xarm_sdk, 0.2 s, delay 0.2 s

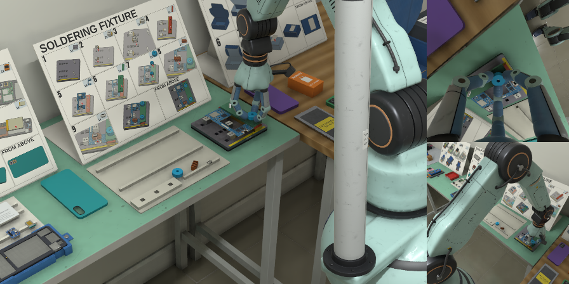R 448 -105 850, 0 1 -100, -43 90 1, 19, tips 0 -18 146, 16 9 147, -14 9 146. Base. Camera -574 972 1841, 59 -55 -59, -68 -74 1
arm.set_servo_cartesian([447.5, -105.4, 850.1, 179.3, 0.1, -154.6])
arm.set_gripper_position(115)
arm.move_thumb(0.0, -17.5, 146.2)
arm.move_index(16.5, 8.7, 146.7)
arm.move_middle(-14.2, 8.7, 146.4)
base.move(0.0, 0.0, 0.0)

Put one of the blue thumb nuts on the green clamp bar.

arm.set_servo_cartesian([447.4, -105.9, 849.3, 179.5, -0.2, -208.6])
arm.set_gripper_position(25)
arm.move_thumb(0.0, -8.7, 142.4)
arm.move_index(3.5, 3.7, 140.7)
arm.move_middle(-4.3, 1.6, 141.4)
